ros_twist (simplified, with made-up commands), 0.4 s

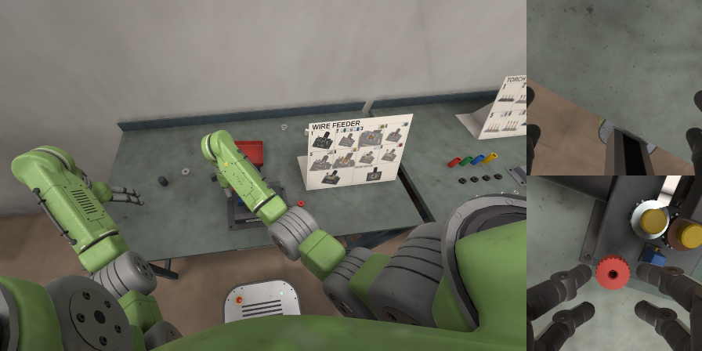R 490 62 127, -1 0 -100, -94 -34 1, 36, tips 18 -26 147, 18 26 147, -18 26 146, -18 -26 146. L 419 424 205, 0 0 -100, 49 -87 0, 126, tips 18 74 147, 18 -74 147, -18 -74 147, -18 74 147. Base. Head -8 58. Camera 102 -8 830, 52 -8 -85, -14 -99 0

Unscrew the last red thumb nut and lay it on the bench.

right_twist: {linear: {x: 0.026, y: 0.000, z: 0.000}, angular: {x: -0.01, y: 0.00, z: -1.40}}
right_gripper: {position: 0.036}
right_thumb: {thumb_x: 0.000, thumb_y: 0.000, thumb_z: 0.000}
right_index: {index_x: 0.000, index_y: 0.000, index_z: 0.000}
right_middle: {middle_x: 0.000, middle_y: 0.000, middle_z: 0.000}
right_ring: {ring_x: 0.000, ring_y: 0.000, ring_z: 0.000}
left_twist: {linear: {x: 0.000, y: 0.000, z: 0.000}, angular: {x: 0.00, y: 0.00, z: 0.00}}
left_gripper: {position: 0.126}
left_thumb: {thumb_x: 0.000, thumb_y: 0.000, thumb_z: 0.000}
left_index: {index_x: 0.000, index_y: 0.000, index_z: 0.000}
left_middle: {middle_x: 0.000, middle_y: 0.000, middle_z: 0.000}
left_ring: {ring_x: 0.000, ring_y: 0.000, ring_z: 0.000}
cmd_vel: {linear: {x: 0.000, y: 0.000}, angular: {z: 0.000}}
head: {pan: 0.00, tilt: 0.00}
